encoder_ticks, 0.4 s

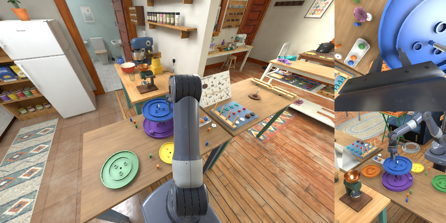R joints 27 45 62 0 73 5, 550 -246 198, -1 1 -100, 53 85 0, 45. Torso joints 516. Base. Head -30 42. Camera 14 111 749, 64 -37 -67, -49 -87 0
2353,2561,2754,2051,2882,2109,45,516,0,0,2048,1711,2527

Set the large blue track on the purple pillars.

2356,2620,2802,2058,2775,2101,35,516,0,0,2048,1712,2527
